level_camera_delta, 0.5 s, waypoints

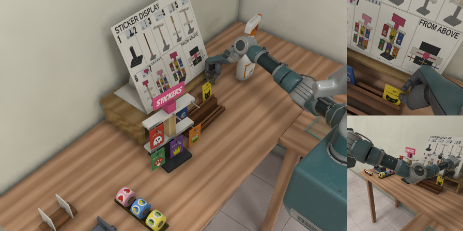R 146 1074 1250, -21 94 -27, -76 2 65, 0, tips 15 37 124, 16 53 126, 6 43 74, -10 40 66, -21 40 59. Base. Camera 1209, 0 72 70, 100 1 0

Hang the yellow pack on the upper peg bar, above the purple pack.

R496454485499499501500t501506499i501495499m500500495r500501495l500500497 B500500500
